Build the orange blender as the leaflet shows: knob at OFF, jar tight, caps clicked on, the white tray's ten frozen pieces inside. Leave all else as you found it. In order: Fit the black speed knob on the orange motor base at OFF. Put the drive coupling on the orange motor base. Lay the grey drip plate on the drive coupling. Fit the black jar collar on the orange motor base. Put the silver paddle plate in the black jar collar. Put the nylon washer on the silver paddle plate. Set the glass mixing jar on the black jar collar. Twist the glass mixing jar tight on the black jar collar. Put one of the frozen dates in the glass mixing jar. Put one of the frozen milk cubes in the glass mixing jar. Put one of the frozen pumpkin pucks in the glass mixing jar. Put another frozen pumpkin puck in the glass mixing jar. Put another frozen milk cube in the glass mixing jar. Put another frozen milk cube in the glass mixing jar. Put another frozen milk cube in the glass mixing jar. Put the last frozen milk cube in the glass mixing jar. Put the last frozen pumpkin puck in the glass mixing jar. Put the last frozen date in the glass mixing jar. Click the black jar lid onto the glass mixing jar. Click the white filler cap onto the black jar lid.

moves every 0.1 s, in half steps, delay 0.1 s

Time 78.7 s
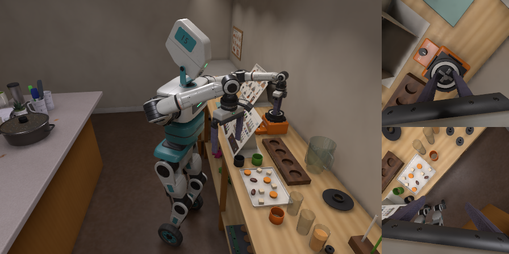C530 R530639454500600500422500438128e459598458 L643691621500600500565500576048e583638664

hold
hold
hold
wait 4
L500478500
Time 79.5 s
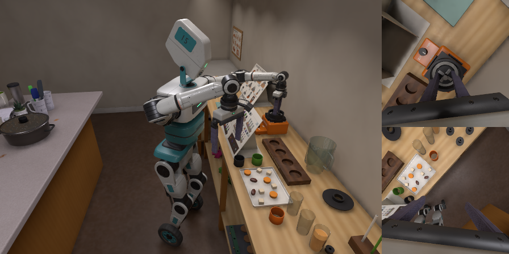C530 R530639454500600500422500438128e459598458 L643691621500600500565500576038e583638664

L499454504500500500503
L498430518
L493424542500502500508
L487434567
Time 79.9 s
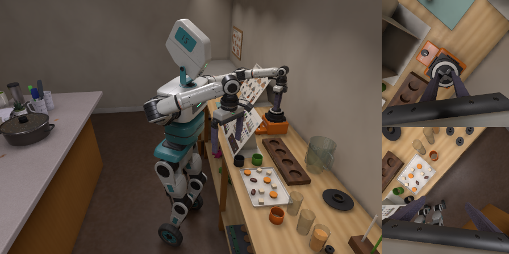C530 R530639454500600500422500438128e459598458 L643683623500600500565500576038e583635664

L483450585500500500506
L485458594502500501500
L485460594502502501505
L483460591e471484539
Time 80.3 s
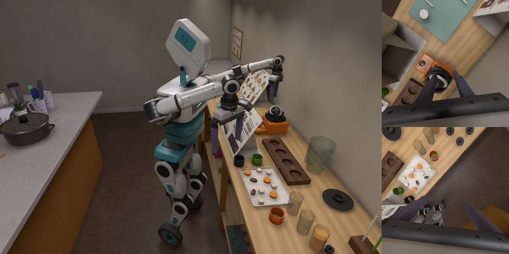C530 R530639455500600500422500438128e459598458 L640669643501600500566499575057e578631673

L483460591500500500505e469472538
L483458591e468464534
L483458591502502501505e468460528
L483460591502502501500e470460522
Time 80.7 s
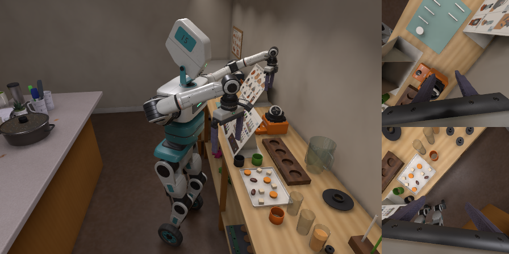C530 R530639455500600500422500438128e459597458 L636661661501600500566500575062e571626681

L484462589500500500503e471460518
L487468572500500500500e480468510
L492476550e489476503
L496488526
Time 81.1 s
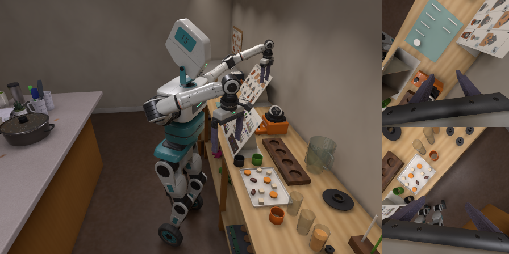C530 R529639455500600500422500438128e459597458 L633653680500600499567500574070e565618685

hold
hold
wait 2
B500500499
B496500493
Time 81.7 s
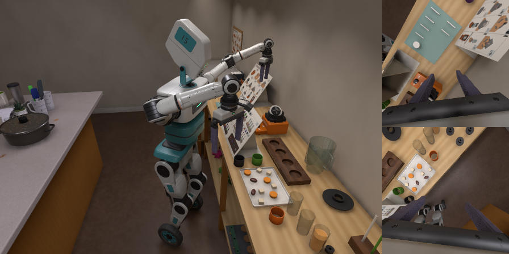C530 R530639454500600500422500438128e459598458 L632652682500600500567500574070e564616685

B488500481
L498498499 B479501467
R494498500 L496496499 B471501455
B464502445
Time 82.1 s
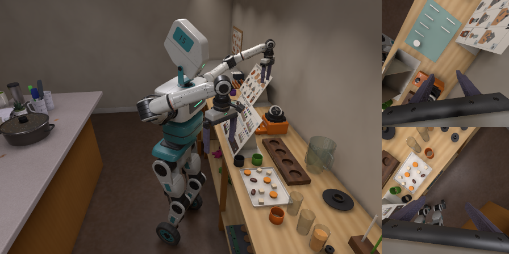C530 R519639454499600500418499442128e448597461 L634652676500600500571500570070e566616682

R496500499 L501500498 B459502436
B456503430
B455503427
L500500500500502500500 B454503427
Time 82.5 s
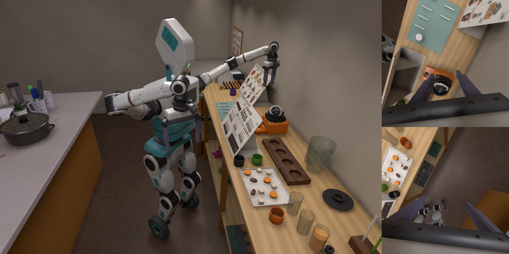C530 R478639457500600500409500459128e411598477 L633652653500600500583500556070e568616672

B455503429
B458503433
B463502440
L502502501 B469502450
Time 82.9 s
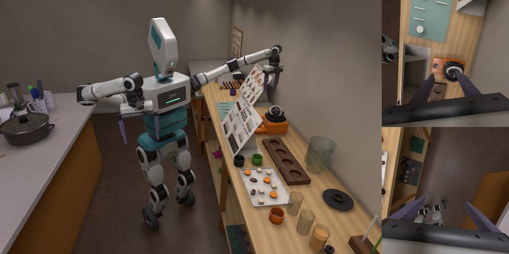C530 R434639470500600500402500479128e372598504 L628651627500600500593500536070e569616660

L502502501 B476501462
R504500499 B484500474
L502502501500498500500 B493500488
R505502497 L502500501 B502500497
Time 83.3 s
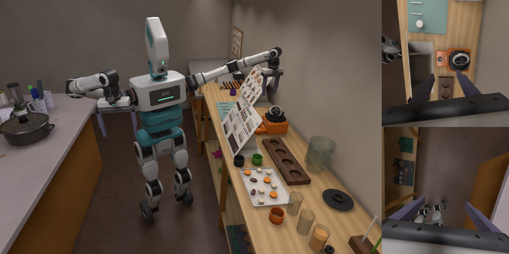C530 R412639481500600500400500491128e354598523 L623651615500600500597500525070e568616654

L504502501 B512500498
B522500495
B531500492
B540500489
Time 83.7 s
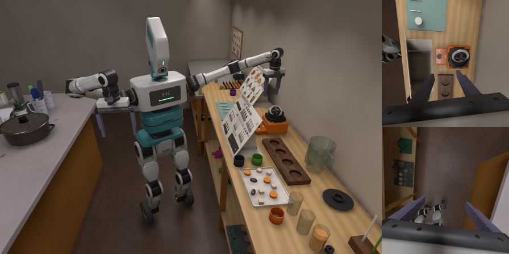C530 R412639478500600499400500493128e355598520 L625651609501600500597499523070e570616649

B548499487
R501500498 B555499486
B560499485
B564499484
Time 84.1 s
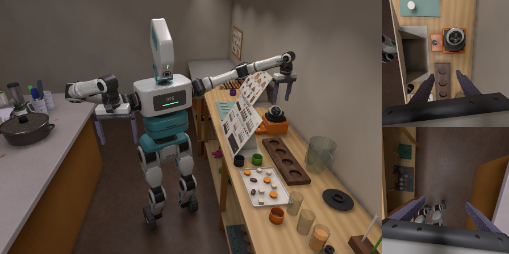C530 R416639461500600500400500497128e361598505 L634652583500600500598500520070e581616626

B566499483
B567499483
B567499483
B564499484
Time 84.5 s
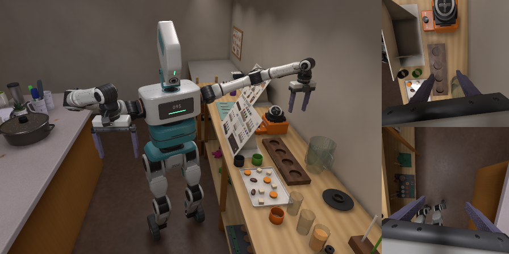C530 R421639437500600500400500502128e369598484 L646652547500600500599500515070e595616593

B560499485
B555499486
B549499487
B541500489
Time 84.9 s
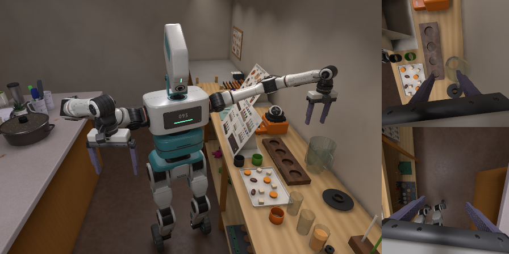C530 R425639414500600500400500507128e375598463 L655652514500600500599500510070e606616561

B532500492
B523500494
B513500497
hold
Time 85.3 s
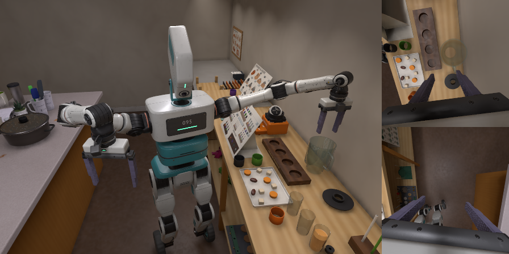C530 R427639401500600500400500509128e378598452 L659652495500600501600500507070e611616544

hold
L507508517 B500500500
L516518528
L526530544
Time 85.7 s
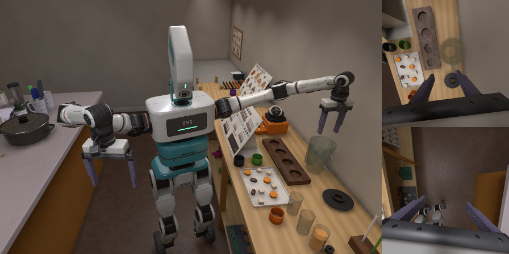C530 R427639400500600500400500509128e379598451 L659652495501600500600499507070e612617543

L533536561
L534540565
L530544558500498500500
L518544535
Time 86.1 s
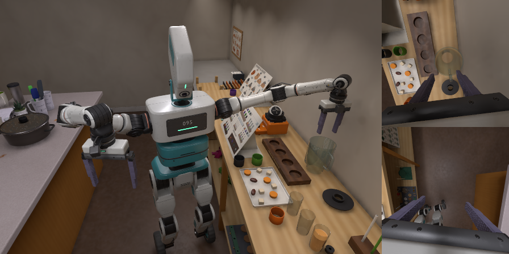C530 R427639400500600500400500509128e379598451 L666660507500600500600500507070e613623550

L506536513500500500500
L501520503
hold
hold
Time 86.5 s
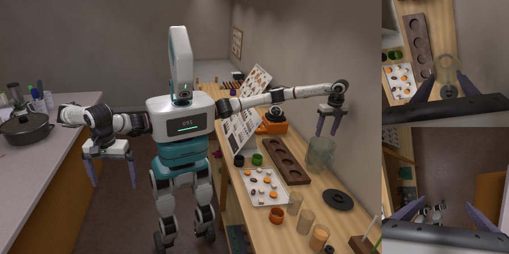C530 R427639400500600500400500509128e379598451 L668667511500600500600500508070e613628554

hold
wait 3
L504520501
L506544502
L505570504
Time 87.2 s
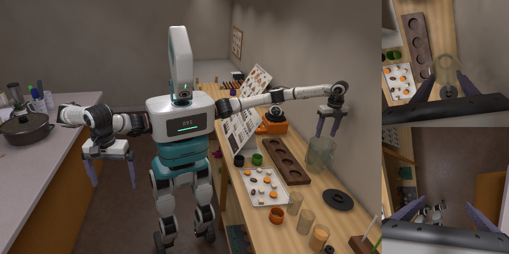C530 R427639400500600500400500509128e379598451 L669670511500600500600500508070e613628554

L504586501
L502594501
L500590500
L500570500
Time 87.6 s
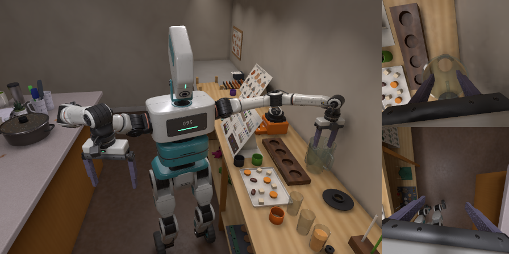C530 R427639400500600500400500509128e379598451 L670689512500600500600500508070e613635558

L500550500
L500530500
L500518500498500499535
L500508500
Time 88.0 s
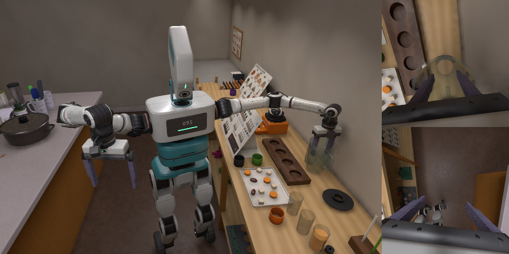C530 R427639400500600500400500509128e379598451 L670699512500600500600500508070e612637560

L500504500
hold
hold
hold
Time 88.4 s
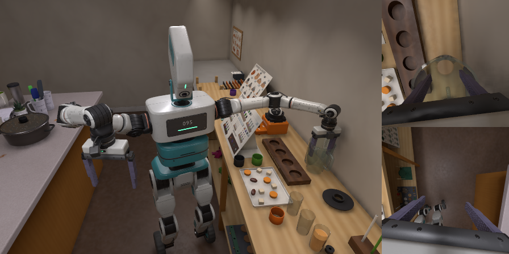C530 R427639400500600500400500509128e379598451 L669700512500600499600500508088e612638561

hold
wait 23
L500478500
L498456499500498500500
L493442489500488500500
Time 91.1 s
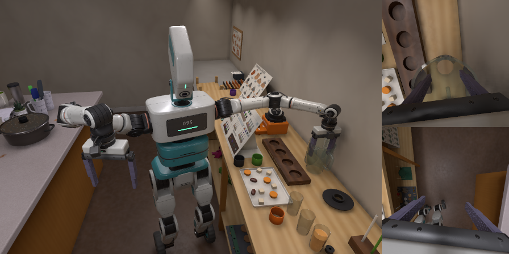C530 R427639400500600500400500509128e379598451 L669699512500600500600500508090e612638561

L482442484500474500500
L474452475498458499500
L468462469498444499500
L463466465500434500500
